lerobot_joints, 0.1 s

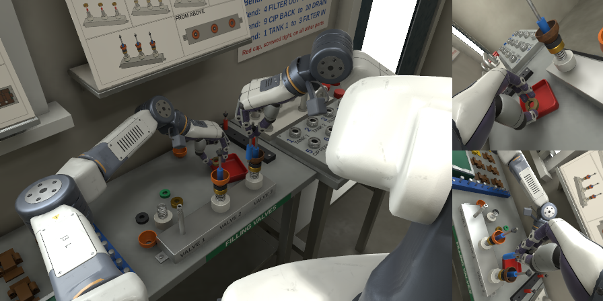R joints 85 21 -58 98 81 -77 -8, 534 48 1053, 24 5 -97, 20 97 11, 0, tips 15 41 124, 24 51 125, 6 53 125, -10 42 60, -21 40 54. L joints 78 35 -77 66 115 -56 -51, 676 123 868, 6 -20 -98, -33 92 -21, 20, tips 15 -28 124, 24 -63 126, 7 -63 125, -10 -43 56, -22 -42 51. Torso joints 587. Base. Camera -88 152 1484, 79 -6 -61, -8 -100 0
{"right_j1.pos": 85.3, "right_j2.pos": 20.9, "right_j3.pos": -58.0, "right_j4.pos": 98.2, "right_j5.pos": 80.7, "right_j6.pos": -76.7, "right_j7.pos": -7.6, "right_grip.pos": 0, "right_thumb_x.pos": 15.2, "right_thumb_y.pos": 40.9, "right_thumb_z.pos": 124.4, "right_index_x.pos": 23.7, "right_index_y.pos": 51.1, "right_index_z.pos": 125.4, "right_middle_x.pos": 5.9, "right_middle_y.pos": 53.0, "right_middle_z.pos": 125.4, "right_ring_x.pos": -9.8, "right_ring_y.pos": 41.8, "right_ring_z.pos": 59.8, "right_little_x.pos": -21.1, "right_little_y.pos": 40.0, "right_little_z.pos": 54.2, "left_j1.pos": 78.0, "left_j2.pos": 35.0, "left_j3.pos": -76.8, "left_j4.pos": 65.7, "left_j5.pos": 115.2, "left_j6.pos": -56.5, "left_j7.pos": -51.5, "left_grip.pos": 21, "left_thumb_x.pos": 14.6, "left_thumb_y.pos": -27.8, "left_thumb_z.pos": 124.3, "left_index_x.pos": 24.4, "left_index_y.pos": -62.6, "left_index_z.pos": 125.9, "left_middle_x.pos": 6.5, "left_middle_y.pos": -62.5, "left_middle_z.pos": 124.7, "left_ring_x.pos": -10.3, "left_ring_y.pos": -42.9, "left_ring_z.pos": 55.7, "left_little_x.pos": -22.1, "left_little_y.pos": -41.6, "left_little_z.pos": 50.6, "t1.pos": 587.3, "forward.pos": 0.0, "left.pos": 0.0, "turn_left.pos": 0.0}

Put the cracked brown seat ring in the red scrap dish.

{"right_j1.pos": 85.2, "right_j2.pos": 20.9, "right_j3.pos": -58.0, "right_j4.pos": 98.3, "right_j5.pos": 80.7, "right_j6.pos": -76.6, "right_j7.pos": -7.6, "right_grip.pos": 0, "right_thumb_x.pos": 15.9, "right_thumb_y.pos": 45.0, "right_thumb_z.pos": 123.0, "right_index_x.pos": 22.9, "right_index_y.pos": 48.8, "right_index_z.pos": 124.6, "right_middle_x.pos": 5.8, "right_middle_y.pos": 50.8, "right_middle_z.pos": 124.3, "right_ring_x.pos": -10.0, "right_ring_y.pos": 42.0, "right_ring_z.pos": 59.2, "right_little_x.pos": -20.7, "right_little_y.pos": 39.9, "right_little_z.pos": 54.2, "left_j1.pos": 77.5, "left_j2.pos": 26.7, "left_j3.pos": -74.0, "left_j4.pos": 53.0, "left_j5.pos": 116.8, "left_j6.pos": -58.6, "left_j7.pos": -58.4, "left_grip.pos": 5, "left_thumb_x.pos": 16.0, "left_thumb_y.pos": -40.0, "left_thumb_z.pos": 121.4, "left_index_x.pos": 23.0, "left_index_y.pos": -55.4, "left_index_z.pos": 123.9, "left_middle_x.pos": 6.3, "left_middle_y.pos": -58.8, "left_middle_z.pos": 123.3, "left_ring_x.pos": -10.1, "left_ring_y.pos": -42.3, "left_ring_z.pos": 56.0, "left_little_x.pos": -21.6, "left_little_y.pos": -41.7, "left_little_z.pos": 50.9, "t1.pos": 587.3, "forward.pos": 0.0, "left.pos": 0.1, "turn_left.pos": 0.0}
